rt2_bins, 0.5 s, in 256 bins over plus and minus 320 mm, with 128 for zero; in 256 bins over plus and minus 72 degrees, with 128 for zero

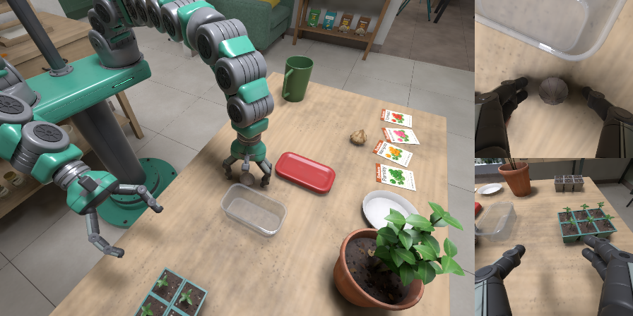R 783 -183 881, 82 14 -56, 17 -99 0, 90, tips 0 -54 145, 12 54 147, -12 53 147. L 833 117 780, 5 -9 -99, -86 -50 0, 84, tips 0 53 146, 12 -48 146, -12 -50 147. Camera 1073 -193 1328, -43 49 -76, 76 65 -2

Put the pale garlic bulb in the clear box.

0 128 128 128 128 128 128 71 128 128 128 128 128 128 128 128 128 128 128 128 128 128 128 115 128 126 128 128 131 128 128 131 128
